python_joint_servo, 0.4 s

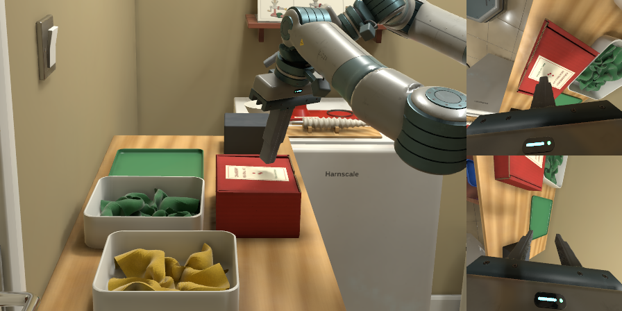R joints 120 72 -96 136 -119 82 -17, 590 -379 218, 80 -11 -59, 59 -7 81, 60. L joints 93 3 -74 79 85 -87 13, 655 -153 117, 16 -30 -94, 88 47 1, 0. Torso joints 613. Base. Camera 936 1189 544, -15 -94 -30, -99 15 1
right.servo_j([2.092, 1.256, -1.681, 2.379, -2.080, 1.429, -0.300])
right.gripper.move(0.060)
left.servo_j([1.630, 0.058, -1.295, 1.375, 1.485, -1.514, 0.228])
left.gripper.move(0.000)
torso.move(0.613)
base.move(0.000, 0.000, 0.000)

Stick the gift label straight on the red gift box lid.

right.servo_j([2.091, 1.255, -1.681, 2.378, -2.081, 1.430, -0.299])
left.servo_j([1.596, 0.077, -1.311, 1.444, 1.462, -1.498, 0.272])
